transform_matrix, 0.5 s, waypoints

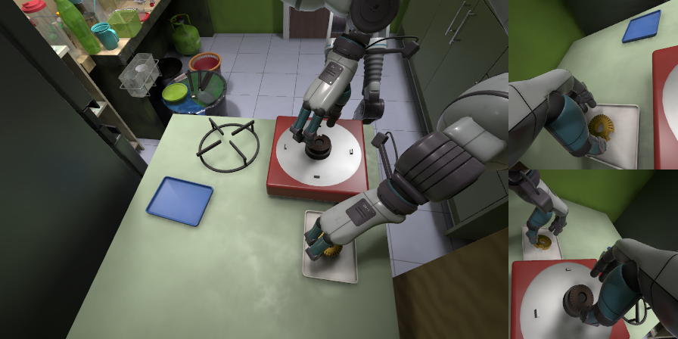R 705 -200 146, 2 -2 -100, 75 -66 2, 65, tips 21 15 153, 30 100 155, 6 101 154. L 936 -160 58, 1 -3 -100, -57 82 -3, 65, tips 21 -15 153, 30 -100 155, 6 -101 155. Camera 1120 -258 602, -53 -16 -84, -15 98 -9
right matrix: 0.663 0.748 0.018 0.705 0.748 -0.663 -0.017 -0.200 -0.001 0.024 -1.000 0.146; gripper: 0.065; thumb: 0.021 0.015 0.153; index: 0.030 0.100 0.155; middle: 0.006 0.101 0.154
left matrix: -0.822 -0.569 0.009 0.936 -0.569 0.822 -0.027 -0.160 0.008 -0.027 -1.000 0.058; gripper: 0.065; thumb: 0.021 -0.015 0.153; index: 0.030 -0.100 0.155; middle: 0.006 -0.101 0.155

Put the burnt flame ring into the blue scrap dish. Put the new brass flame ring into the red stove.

right matrix: 0.659 0.752 0.014 0.706 0.752 -0.659 -0.014 -0.192 -0.001 0.020 -1.000 0.143; index: 0.030 0.101 0.155
left matrix: -0.822 -0.570 0.013 0.936 -0.570 0.821 -0.026 -0.160 0.004 -0.029 -1.000 0.059
